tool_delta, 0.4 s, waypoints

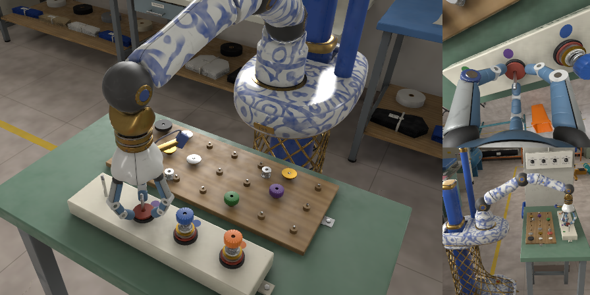R -132 557 532, -1 100 0, 14 0 -99, 36, tips 0 -27 146, 22 13 146, -22 13 146. Base. Camera 1498, 1 62 79, 100 -2 0

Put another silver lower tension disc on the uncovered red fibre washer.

R500500493500500500505t500498500i503501501m497501500 B500500500
